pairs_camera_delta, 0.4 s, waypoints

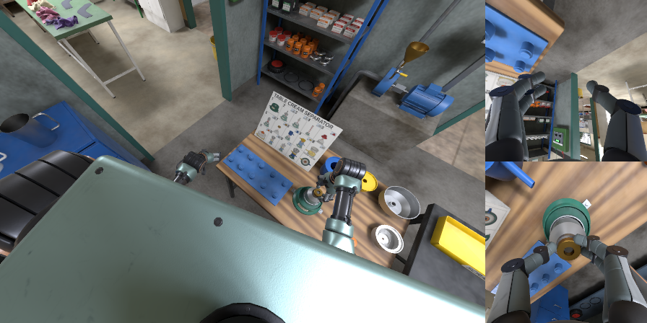R 361 138 752, 0 47 88, 10 88 -47, 31, tips 0 -23 144, 12 19 145, -12 30 147. L -176 -38 879, 7 -17 98, -99 -10 5, 63, tips 0 41 146, 12 -39 147, -12 -39 147. Base. Camera 903, 0 -45 -89

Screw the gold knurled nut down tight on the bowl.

R: position x=-5 y=+0 z=-1 rotation rx=-0.1 ry=-0.4 rz=+0.0 grip=+20 thumb thumb_x=+0 thumb_y=-11 thumb_z=+1 index index_x=+0 index_y=+16 index_z=+1 middle middle_x=+0 middle_y=+3 middle_z=+0 | L: position x=-1 y=+0 z=+0 rotation rx=+0.0 ry=+0.1 rz=+0.0 grip=+1 thumb thumb_x=+0 thumb_y=+0 thumb_z=+0 index index_x=+0 index_y=+0 index_z=+0 middle middle_x=+0 middle_y=+0 middle_z=+0 | base forward=+0 left=+0 turn_left=+0.0
